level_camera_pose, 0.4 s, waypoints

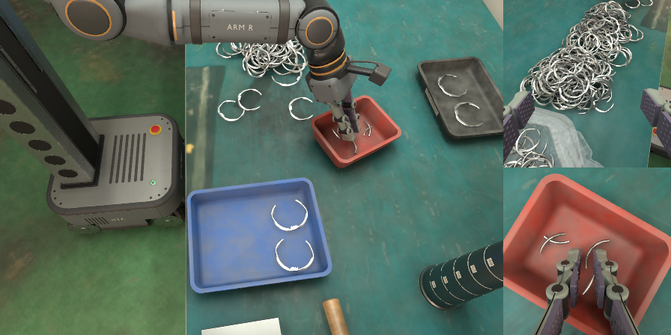R 190 560 400, 42 87 -27, -54 0 -84, 13. L -52 376 1014, 34 60 -73, -90 -2 -44, 106. Camera 1347, -1 87 49, 100 1 0
R548640350542587473446500416013 L487594504534560427410498456106

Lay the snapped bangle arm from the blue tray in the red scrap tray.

R544619352542587473446500416054 L487594504534560428410498456106
